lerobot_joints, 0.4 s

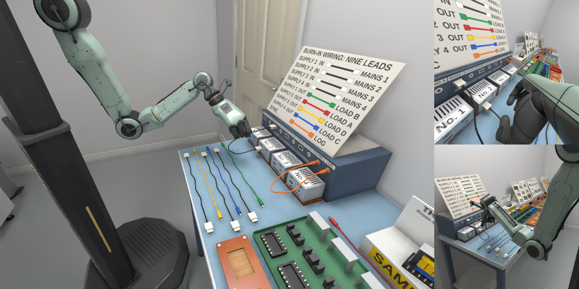R joints 40 8 114 -28 -90 68, 435 -411 119, 32 -13 -94, -34 -94 1, 14, tips 22 33 128, 23 80 130, 8 52 89, -13 48 80. Torso joints 711. Base. Camera -209 -826 547, 64 55 -53, 63 -77 -4
{"j1.pos": 40.4, "j2.pos": 7.7, "j3.pos": 114.2, "j4.pos": -28.2, "j5.pos": -89.6, "j6.pos": 68.0, "grip.pos": 12, "thumb_x.pos": 22.4, "thumb_y.pos": 32.8, "thumb_z.pos": 128.4, "index_x.pos": 23.3, "index_y.pos": 79.8, "index_z.pos": 130.4, "middle_x.pos": 8.2, "middle_y.pos": 52.3, "middle_z.pos": 89.4, "ring_x.pos": -13.3, "ring_y.pos": 48.4, "ring_z.pos": 79.9, "t1.pos": 711.4, "forward.pos": 0.0, "left.pos": 0.0, "turn_left.pos": 0.0}

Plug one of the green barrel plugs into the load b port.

{"j1.pos": 44.4, "j2.pos": 3.2, "j3.pos": 120.9, "j4.pos": -15.6, "j5.pos": -85.2, "j6.pos": 51.1, "grip.pos": 12, "thumb_x.pos": 22.8, "thumb_y.pos": 32.1, "thumb_z.pos": 128.5, "index_x.pos": 23.3, "index_y.pos": 79.7, "index_z.pos": 130.4, "middle_x.pos": 8.2, "middle_y.pos": 52.7, "middle_z.pos": 89.0, "ring_x.pos": -13.3, "ring_y.pos": 48.4, "ring_z.pos": 80.0, "t1.pos": 711.4, "forward.pos": 0.1, "left.pos": 0.0, "turn_left.pos": 0.0}
